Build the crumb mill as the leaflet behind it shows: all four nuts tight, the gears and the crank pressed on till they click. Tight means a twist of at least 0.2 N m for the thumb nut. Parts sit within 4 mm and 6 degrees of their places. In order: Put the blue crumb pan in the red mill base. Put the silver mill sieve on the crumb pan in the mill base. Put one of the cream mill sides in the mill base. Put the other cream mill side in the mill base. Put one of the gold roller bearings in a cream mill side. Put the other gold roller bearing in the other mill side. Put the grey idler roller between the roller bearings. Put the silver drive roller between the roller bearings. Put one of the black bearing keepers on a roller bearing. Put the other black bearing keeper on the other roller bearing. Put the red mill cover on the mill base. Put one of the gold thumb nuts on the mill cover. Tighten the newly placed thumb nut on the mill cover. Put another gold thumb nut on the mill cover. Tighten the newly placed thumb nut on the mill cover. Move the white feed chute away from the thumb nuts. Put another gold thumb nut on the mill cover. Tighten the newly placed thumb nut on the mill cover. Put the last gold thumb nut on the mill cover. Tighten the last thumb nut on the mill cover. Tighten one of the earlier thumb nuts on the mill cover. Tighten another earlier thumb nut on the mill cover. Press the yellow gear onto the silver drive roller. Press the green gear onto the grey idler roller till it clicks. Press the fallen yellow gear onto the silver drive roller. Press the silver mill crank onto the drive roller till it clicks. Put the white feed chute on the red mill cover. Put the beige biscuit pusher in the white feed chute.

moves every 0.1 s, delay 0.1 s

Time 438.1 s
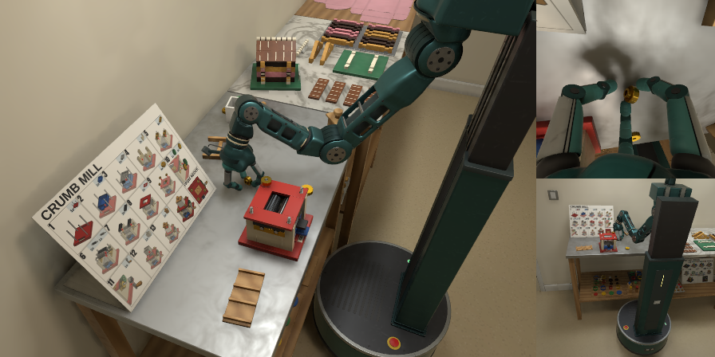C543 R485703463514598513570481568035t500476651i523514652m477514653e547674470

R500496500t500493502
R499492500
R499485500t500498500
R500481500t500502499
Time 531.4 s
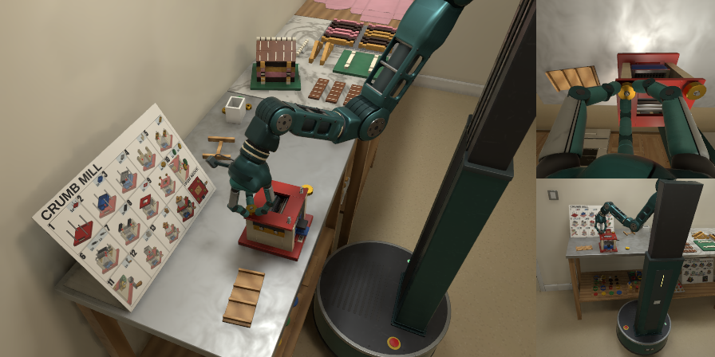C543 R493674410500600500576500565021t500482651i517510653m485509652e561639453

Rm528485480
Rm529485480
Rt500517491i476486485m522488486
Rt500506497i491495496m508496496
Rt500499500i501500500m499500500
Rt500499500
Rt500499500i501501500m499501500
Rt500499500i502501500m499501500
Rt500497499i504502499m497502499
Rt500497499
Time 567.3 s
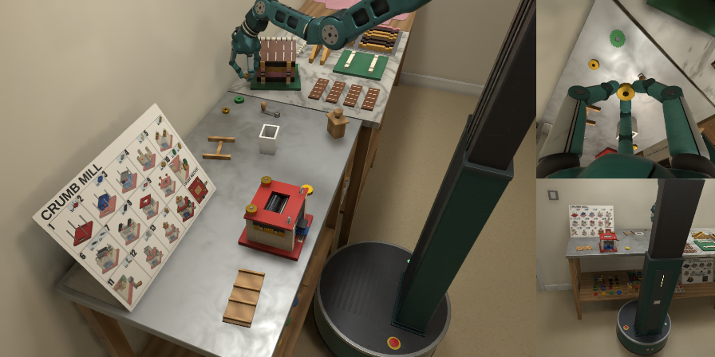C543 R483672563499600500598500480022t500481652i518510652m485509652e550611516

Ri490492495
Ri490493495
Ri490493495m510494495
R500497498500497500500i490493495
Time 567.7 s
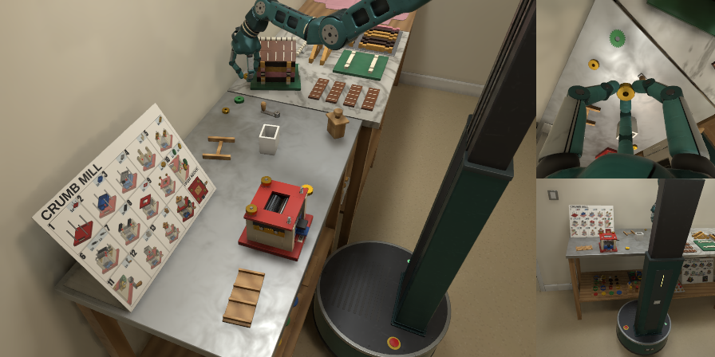C543 R483672563499600500598500480022t500481652i517510652m484509653e550611516

R501495497500493500500i490493495
R502494493500488500500i490493495
R503493487500485500500i490493495
R504492479500484500500i490493495
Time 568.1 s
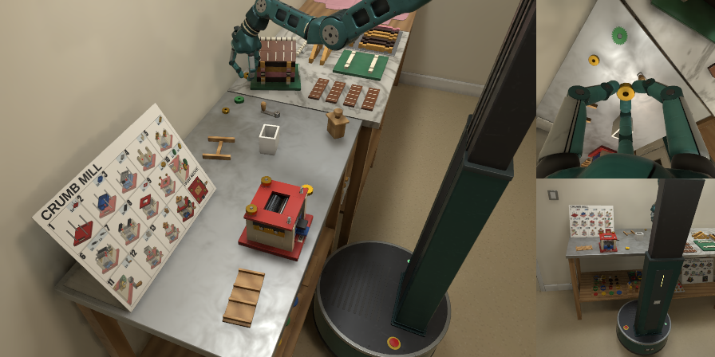C543 R483670561499600500600501493022t500481652i517510652m484509653e551613515

R505493473500483500500i490493495
R506493467500482500500i490493495
R507494463500482499500i490493495
R508494460500482499500i490493495
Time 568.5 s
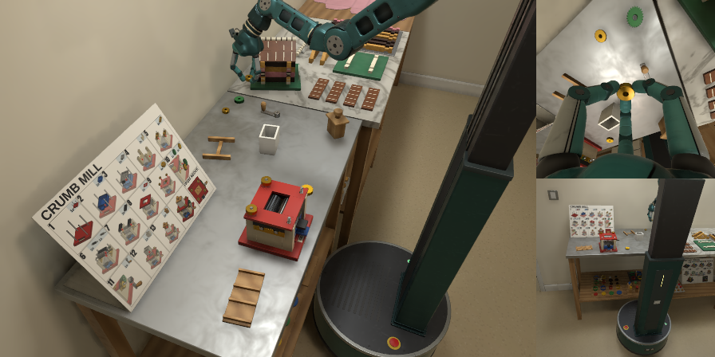C543 R486667546499600501597500522022t500481652i517510652m484509653e554619509

R508495458499482500500i490493495
R509495455499482500500i490493495
R510496453499482499500i490493495
R510496451499482499500i490493495
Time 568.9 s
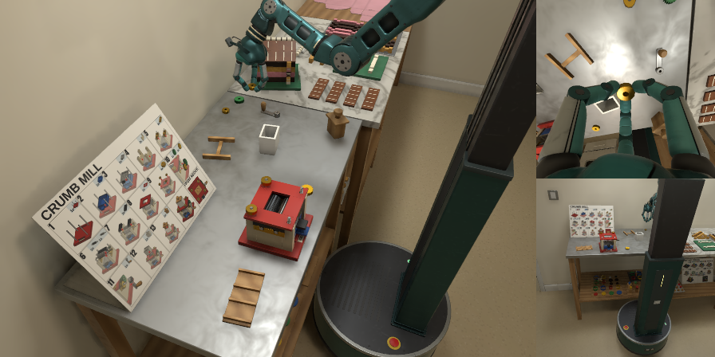C543 R490665530499600501589501545022t500481652i517510652m484509653e559626500

R509496449499482499500i491493495
R509497448500482499500i491493495
R510497448500482500500i491493495
R511497448499482500500i491493496
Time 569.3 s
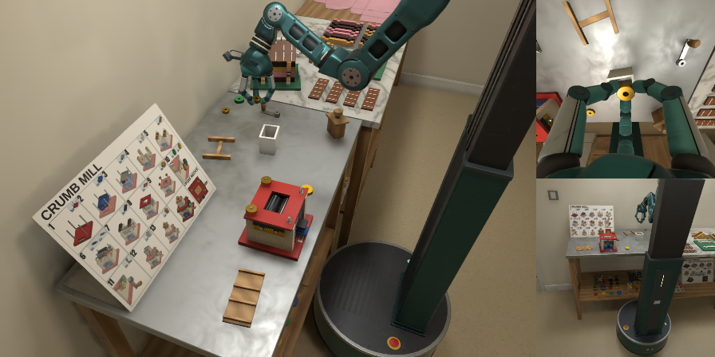C543 R495663505499600501571500570022t500481652i517510652m484509653e563631490

R511498448499482499500i491493496
R510498448499483499500i491493496
R509498448499483499500i490492495
R510499447499483500500i490492495
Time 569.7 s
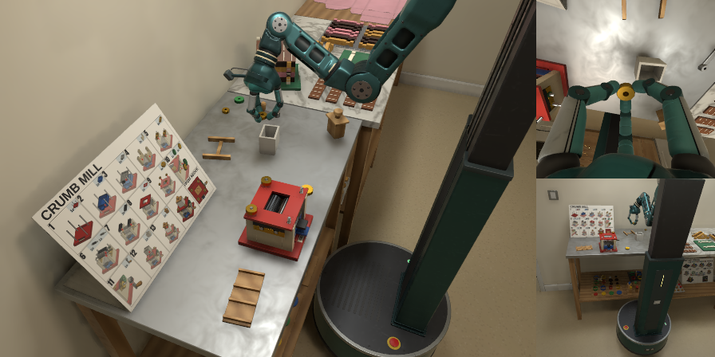C543 R499662485499600500553500585022t500481652i517510652m485509653e566633482

R510499448499483500500i490492495
R511499448499482500500i491492495
R510499448500482500500i491493495
R510500448500482500500i491493495
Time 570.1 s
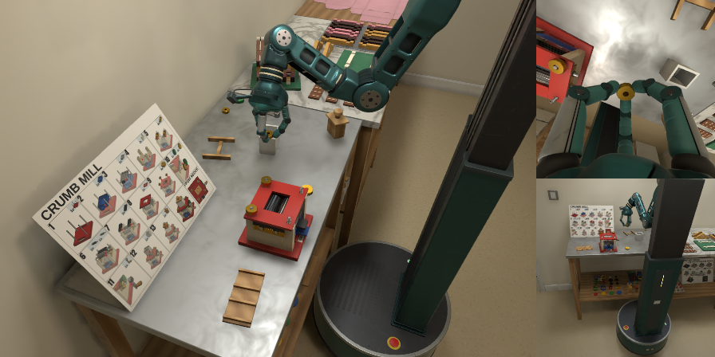C543 R504662462499600500528500596022t500481652i517510652m484509653e567634474

R510500449499482499500i491492495
R510501450499482499500i491493495
R509501451499482500500i491493495
R509501453499482500500i491493495m511494494
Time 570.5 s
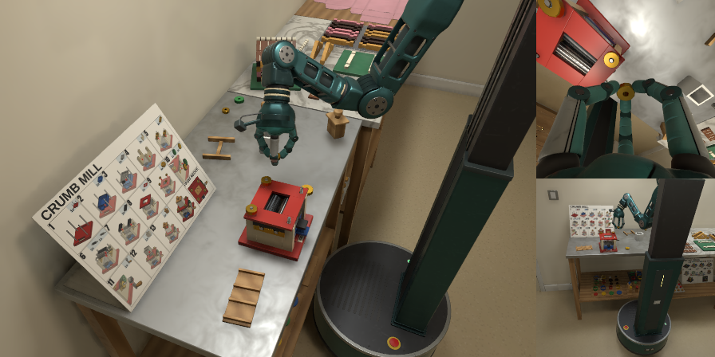C543 R509662437500600500498500600022t500481652i517510652m484509653e566634467

R509501454499482500500i491493495m511494494
R509502457499482500500i491493495m511495495
R508503460499482500500i491492495m510495495
R507504464500482500500i491492495m510495495
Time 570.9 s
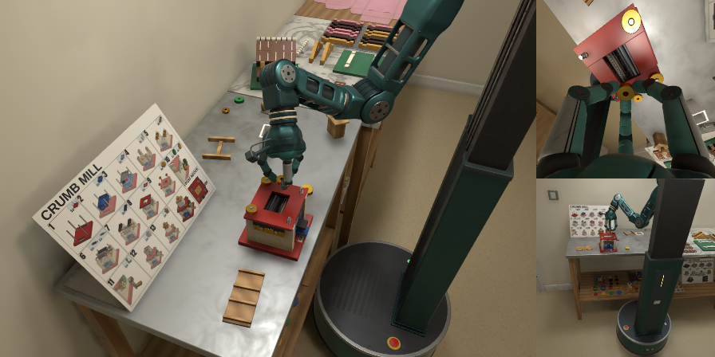C543 R512663420500600500474500597022t500481652i517510652m485509652e563631459

R506504467500483500500i491492495m510495495
R505504473499484500500i491492495m510495495
R504505479499485500500i491492495m510495495
R503505486499487500500i491492495m510495495
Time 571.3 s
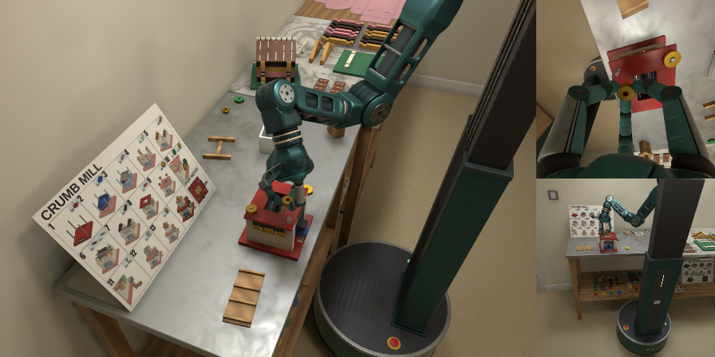C543 R515665406500600500450500587022t500481652i517510652m485509652e560628452

R502504491499489500500i491492495m510495495
R501503495500491500500i491492495m510495495
R501503498500493500500i491492495m510495495
R500502499i491492495m510495495
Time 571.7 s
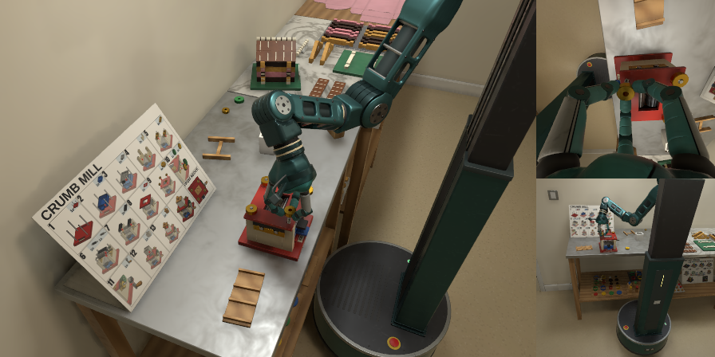C543 R516667403500600500436500577022t500481652i517510652m485509652e559627450

Ri491492495m510495495
R500499500500500500500i491492495m510495495
Ri491492495m510495495
Ri491492495m510495495
Ri491492495m510495495
Ri491492495m510495495
Ri491492495m510495495
Ri491492495m510495495
R499501501i491492495m510495495
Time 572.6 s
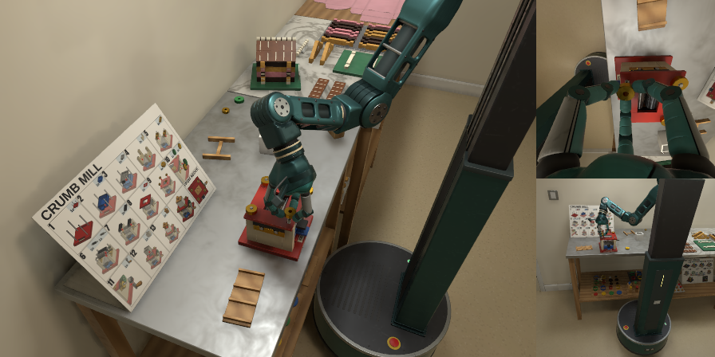C543 R516667402500600500436500577022t500481652i517510652m485509652e559627450

R499502502i491492495m510495495
R499501502i491492495m510495495
Ri491492495m510495495
R500501501i491492495m510495495
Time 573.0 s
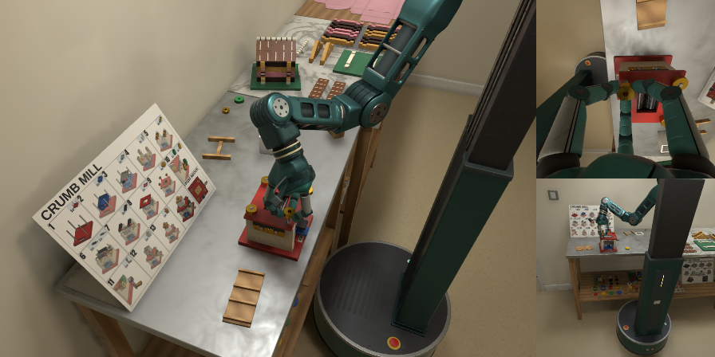C543 R515668403500600500436500577022t500481652i517510652m485509652e559627450

R500502500i491492495m510495495
Ri491492495m510495495
R500500500i491492495m510495495
Ri491492495m510495495
Ri491492495m510495495
Ri491492495m510495495
Ri491492495m510495495
Ri491492495m510495495
Ri491492495m510495495
Ri491492495m510495495
R501499501i491492495m510495495
R501498501501500499500i491492495m510495495
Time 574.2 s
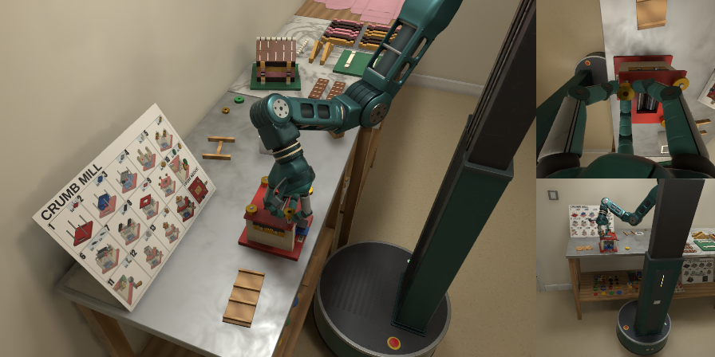C543 R515669403500600500436500577022t500481652i517510652m485509652e559627450

Ri491492495m510495495
Ri491492495m510495495
Ri491492495m510495495
R500502501i491492495m510495495
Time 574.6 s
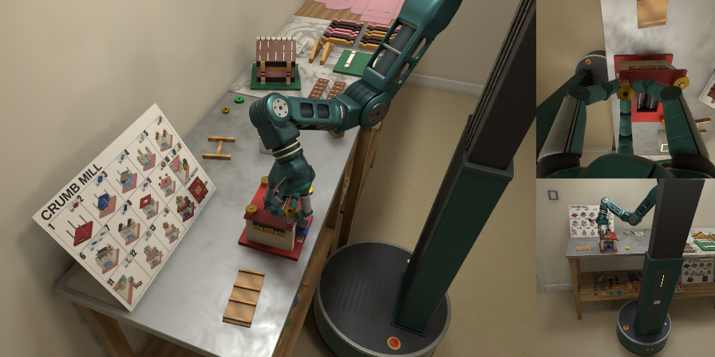C543 R515668403501600501436500577022t500481652i517510652m485509652e558627450

Ri491492495m510495495
Ri491492495m510495495
Ri491492495m510495495
Ri491492495m510495495
Ri491492495m510495495
Ri491492495m510495495
Ri491492495m510495495
Ri490492495m510495495
Ri490492495m510495495
R500500499i491492495m510495495
R500501499499501501500i491492495m510495495
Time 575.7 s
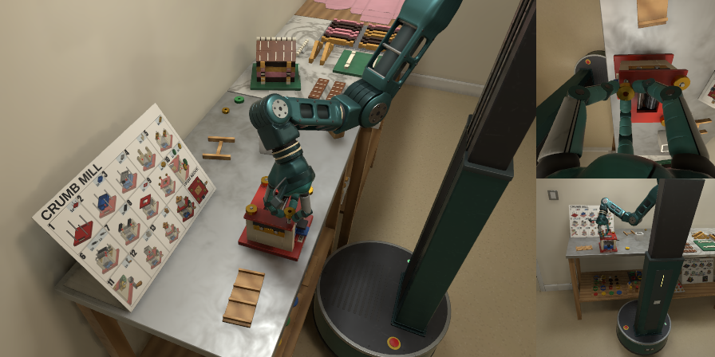C543 R515669403501600501436500577022t500481652i517510652m485509652e559627450

R500502500i491492495m510495495
R501503501i490492495m510495495
R500503500i490492495m510495495
R500504500i490492495m510495495
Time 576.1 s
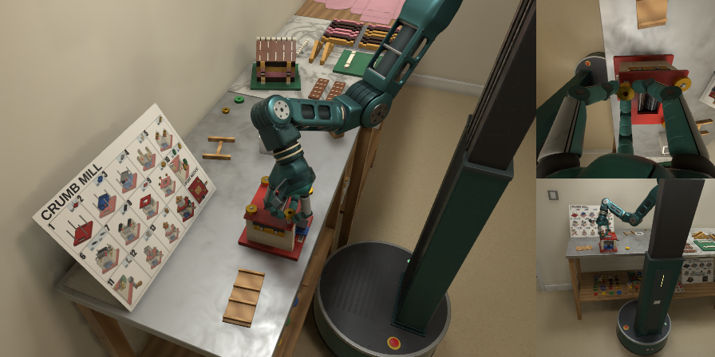C543 R515670403500600500437500577022t500481652i517510652m485509652e559627450

Ri491492495m510495495
Ri490492495m510495495
Ri490492495
Ri490492495m510495496
Ri490492495m510495496
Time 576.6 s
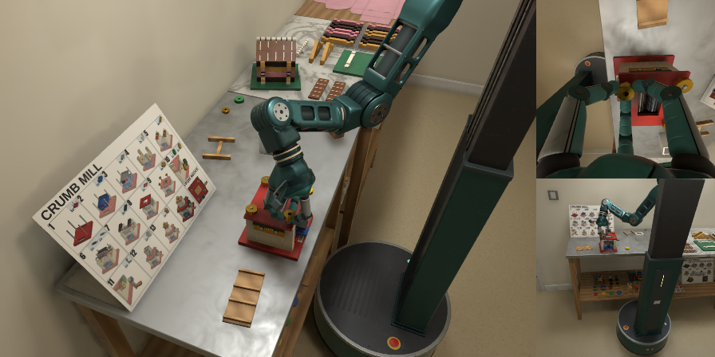C543 R515671403500600500437500577022t500481652i517510652m485509652e559627450

Ri490492495m510495495
Ri491492495m510495495
Ri491492495m510495495
Ri491492495m510495495
